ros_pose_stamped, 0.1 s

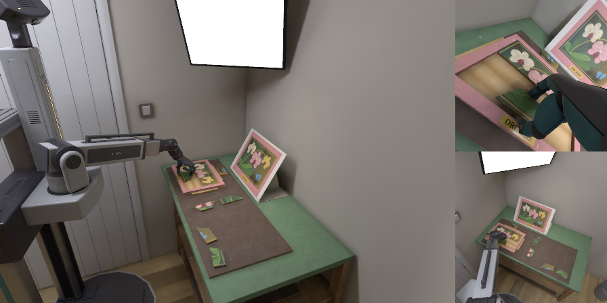R 524 395 48, -15 -2 -99, 97 21 -15, 54, tips 16 15 122, 24 85 123, 7 84 123, -8 29 64, -18 31 56. Base. Camera 491 -1055 868, 18 89 -42, 98 -20 0
pose: {position: {x: 0.5244, y: 0.3953, z: 0.0476}, orientation: {x: -0.626, y: -0.776, z: 0.056, w: 0.054}}
gripper: {position: 0.0541}
thumb: {thumb_x: 0.0156, thumb_y: 0.0151, thumb_z: 0.1217}
index: {index_x: 0.0238, index_y: 0.0847, index_z: 0.1234}
middle: {middle_x: 0.0066, middle_y: 0.0838, middle_z: 0.1230}
ring: {ring_x: -0.0083, ring_y: 0.0285, ring_z: 0.0643}
little: {little_x: -0.0175, little_y: 0.0308, little_z: 0.0561}
base: {forward: 0.0000, left: 0.0000, turn_left: 0.000}

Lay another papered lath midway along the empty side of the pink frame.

pose: {position: {x: 0.5143, y: 0.3934, z: 0.0480}, orientation: {x: -0.626, y: -0.775, z: 0.060, w: 0.053}}
gripper: {position: 0.0571}
thumb: {thumb_x: 0.0156, thumb_y: 0.0130, thumb_z: 0.1217}
index: {index_x: 0.0238, index_y: 0.0848, index_z: 0.1234}
middle: {middle_x: 0.0066, middle_y: 0.0842, middle_z: 0.1230}
ring: {ring_x: -0.0083, ring_y: 0.0285, ring_z: 0.0672}
little: {little_x: -0.0177, little_y: 0.0309, little_z: 0.0584}
base: {forward: -0.0001, left: 0.0000, turn_left: 0.000}
